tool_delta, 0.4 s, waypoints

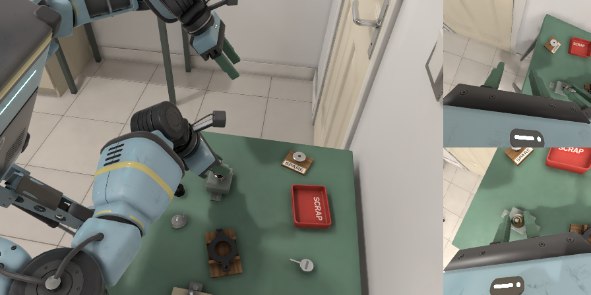R -10 601 509, 51 82 25, 45 0 -89, 28. L 24 494 728, 57 82 -3, -7 1 -100, 53. Base. Camera 662, -1 73 68, 100 1 0

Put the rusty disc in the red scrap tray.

R512500483500500500472
